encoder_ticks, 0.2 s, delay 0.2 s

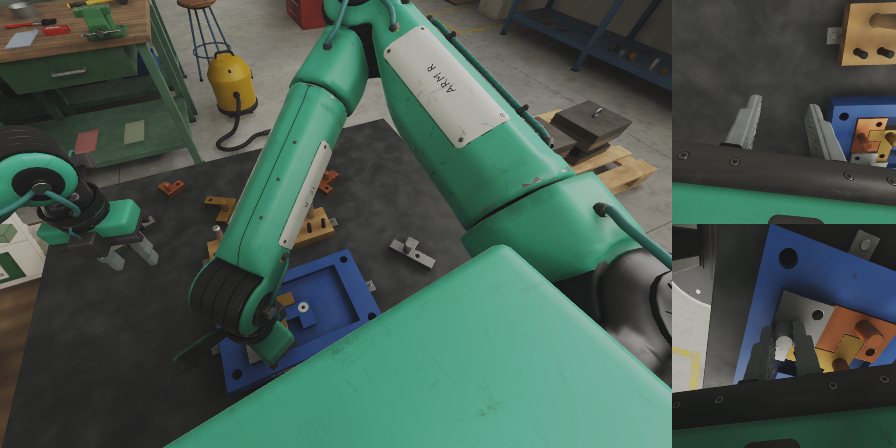R joints 105 8 -116 135 -97 62 14, 290 -4 60, 0 1 -100, 94 35 0, 18. L joints 87 39 -85 115 -91 94 57, 507 135 148, 1 0 -100, -33 -94 0, 45. Torso joints 649. Base. Camera 120 -37 572, 52 -31 -79, -50 -86 0
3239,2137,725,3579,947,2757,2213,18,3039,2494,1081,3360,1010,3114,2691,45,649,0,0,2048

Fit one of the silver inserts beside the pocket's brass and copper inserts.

3233,2133,720,3576,938,2757,2217,0,3039,2494,1080,3360,1010,3114,2691,45,649,0,0,2048
